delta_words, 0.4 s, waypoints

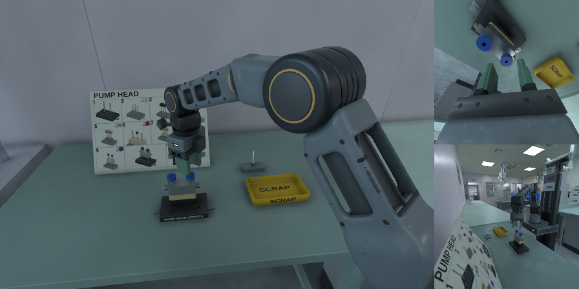R -84 383 568, 0 100 0, 50 0 87, 39. Base. Camera 544, -1 49 87, 100 2 0

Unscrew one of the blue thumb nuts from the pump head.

R left 1 down 32 tipaway 0 close 7 B500500500
